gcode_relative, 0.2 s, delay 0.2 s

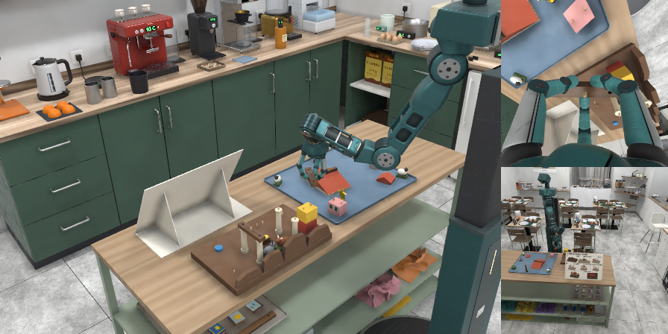R 440 169 192, 3 2 -100, -45 89 0, 27, tips 0 -20 151, 17 10 151, -23 13 153. Base. Camera -636 1324 1111, 68 -54 -49, -64 -77 -4

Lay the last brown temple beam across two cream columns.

G91 G1 X-8.7 Y39.6 Z1.4 A0.4 B-0.2 C8.1 S12.9
